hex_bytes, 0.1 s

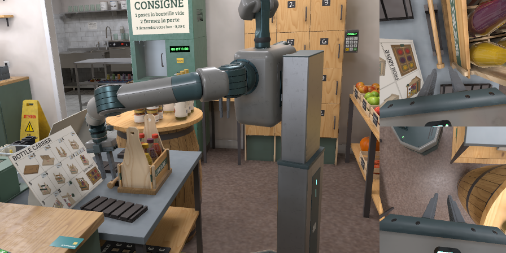R 184 570 2183, 0 100 0, -93 0 37, 30. L -387 651 1539, 12 99 -3, 96 -13 -26, 39. Base. Camera 724, -1 28 96, 100 5 0

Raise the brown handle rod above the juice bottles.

800800800800800800C418027F486B800800800B1E800800800
